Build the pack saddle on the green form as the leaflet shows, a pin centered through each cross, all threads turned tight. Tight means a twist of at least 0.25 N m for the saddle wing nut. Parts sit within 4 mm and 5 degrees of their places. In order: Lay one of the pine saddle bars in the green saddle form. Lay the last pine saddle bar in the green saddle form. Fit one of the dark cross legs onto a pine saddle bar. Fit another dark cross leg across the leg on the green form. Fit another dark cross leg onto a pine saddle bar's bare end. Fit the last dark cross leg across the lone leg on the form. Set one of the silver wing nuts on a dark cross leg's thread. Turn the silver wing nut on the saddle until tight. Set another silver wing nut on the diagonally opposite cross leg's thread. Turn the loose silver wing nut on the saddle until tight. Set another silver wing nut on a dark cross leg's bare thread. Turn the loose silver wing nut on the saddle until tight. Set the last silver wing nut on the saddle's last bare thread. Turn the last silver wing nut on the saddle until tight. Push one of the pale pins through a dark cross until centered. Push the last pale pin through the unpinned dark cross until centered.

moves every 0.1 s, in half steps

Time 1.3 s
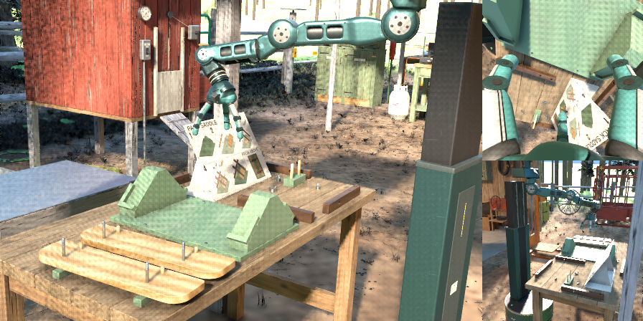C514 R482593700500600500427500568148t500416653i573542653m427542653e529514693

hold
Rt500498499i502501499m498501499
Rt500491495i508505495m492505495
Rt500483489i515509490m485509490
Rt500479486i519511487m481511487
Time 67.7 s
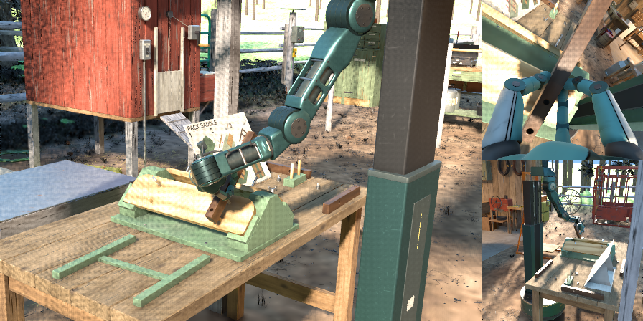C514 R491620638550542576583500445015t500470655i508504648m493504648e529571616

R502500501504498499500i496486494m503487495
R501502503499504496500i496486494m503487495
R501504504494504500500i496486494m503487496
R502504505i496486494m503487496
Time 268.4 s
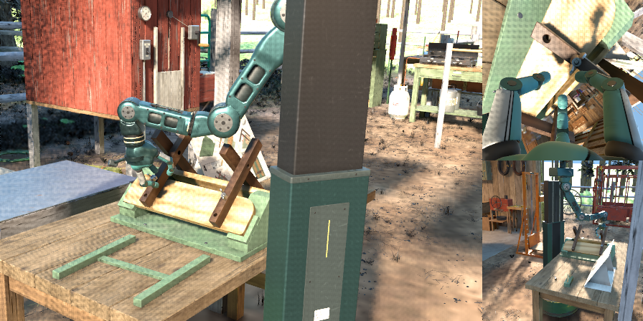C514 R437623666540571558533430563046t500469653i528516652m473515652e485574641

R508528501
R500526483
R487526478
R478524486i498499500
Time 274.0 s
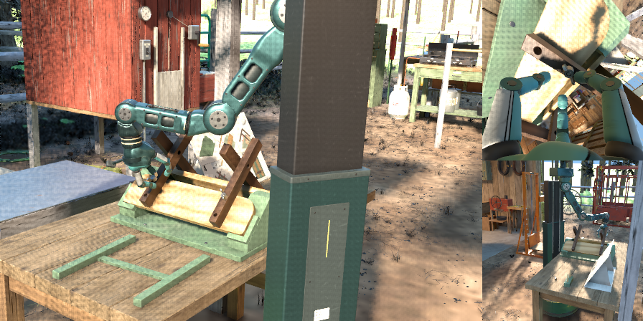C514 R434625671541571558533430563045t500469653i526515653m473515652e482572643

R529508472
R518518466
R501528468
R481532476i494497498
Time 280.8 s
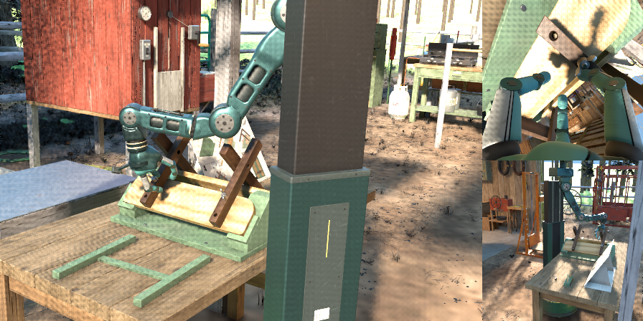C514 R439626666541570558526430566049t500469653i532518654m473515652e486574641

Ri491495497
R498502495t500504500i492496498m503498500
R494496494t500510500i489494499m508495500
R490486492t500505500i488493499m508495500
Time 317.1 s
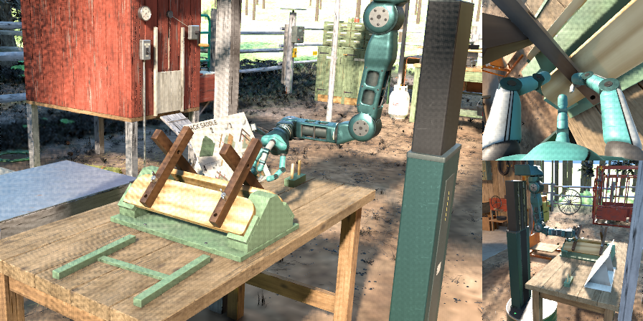C514 R515622682459570441514568572042t500469652i523513651m473515652e597584696

R524532517i507504502
R537524503i505503502
R539506499
R529486508
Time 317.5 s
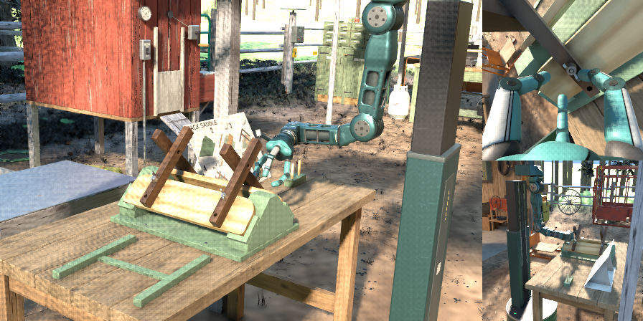C514 R521627684460570441514568572050t500469652i533519654m473515652e600585694

R513466500i496498499
R503454473i494497498
R492466457i495497498
R487494459
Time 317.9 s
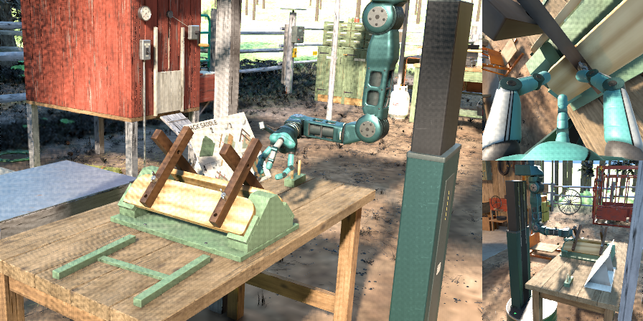C514 R522620680460571442514568572047t500469652i529517653m473515652e604585692

R478512479i498499500
R468508501
R465504520
R468512529i504502501
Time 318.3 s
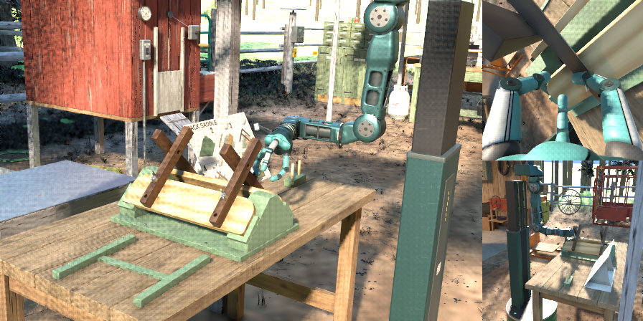C514 R517621679460570442514568572042t500469652i522513651m473515652e600585694

R484524533i506503502
R502530530i508505502
R525532520i509505503
R537524503
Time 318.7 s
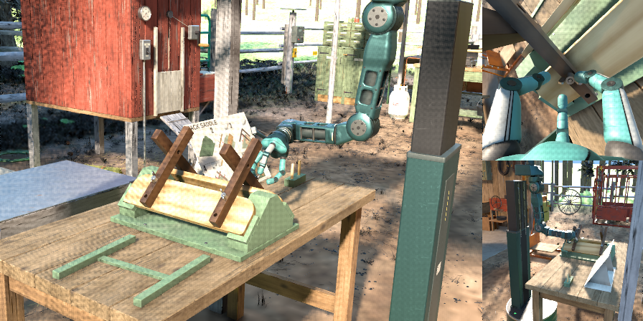C514 R517626684459570441514568572047t500469652i529517653m473515652e597584696

R534514493
R520506492
Ri496498499
Ri495497498
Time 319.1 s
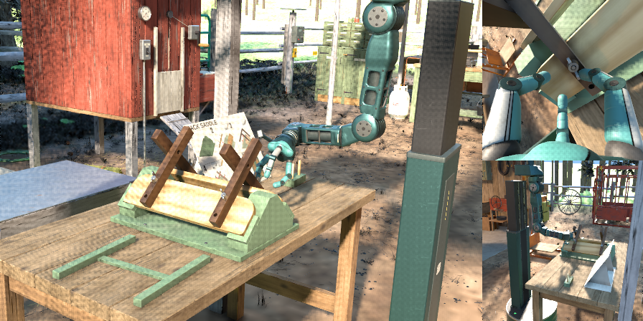C514 R521627683460570442514568572050t500469652i534519654m473515652e601585694

R500500500i494496498
R504492506i493496498
R512478515i493496498
R509464503i492495498
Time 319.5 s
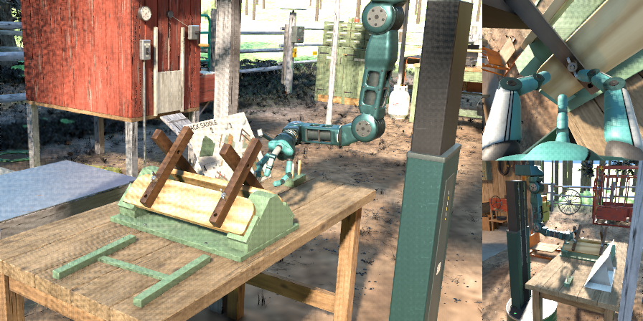C514 R522626685460570442514568572049t500469652i531518653m473515652e601585694

R503452473i492495498
R495466456i497498500
R487496459i501501501
R478514479i503502501
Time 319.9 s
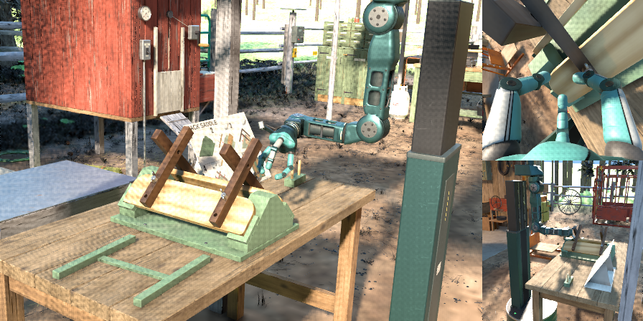C514 R521620678460571442514568572044t500469652i525514652m473515652e604585692

R466508501
R465504520
R470512530
R486524533i506503502
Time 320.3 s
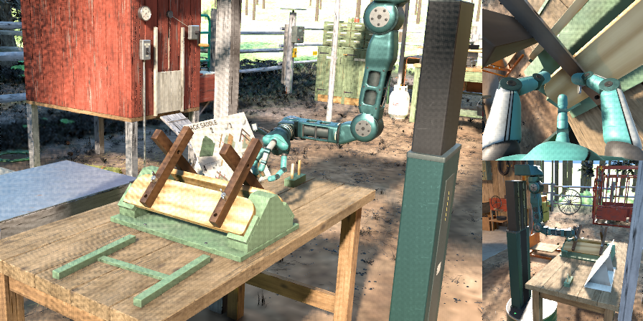C514 R516621680460570441514568572042t500469652i522513651m473515652e598584695

R504530529i507504502
R524532517i508505502
R537524503
R539506499
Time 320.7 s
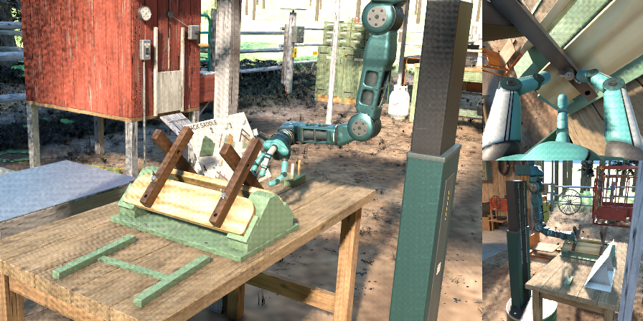C514 R519627684460570441514568572049t500469652i532518653m473515652e599584695

R529484508
R513464500i496498499
R501454473i494497499
R493466455
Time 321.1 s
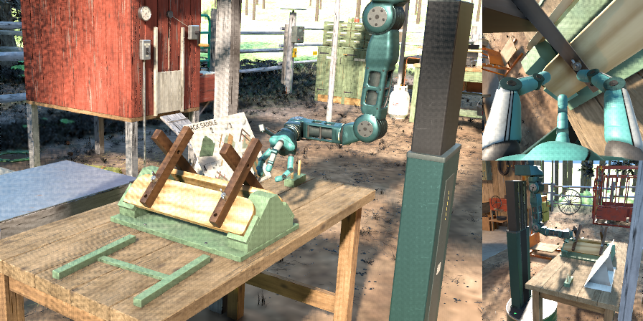C514 R522621683460571442514568572048t500469652i530517653m473515652e602585693

R487496459i497498500
R480514480
R468508501
R465502520
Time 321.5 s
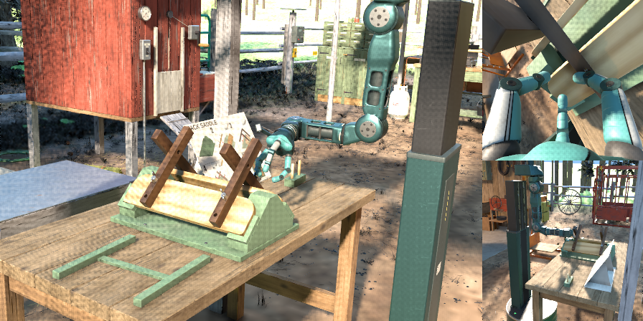C514 R519621678460571442515568572043t500469652i524514652m473515652e602585693

R468512529i504502501
R484524533i506504501
R503532529i508505502
R523534519i510506503
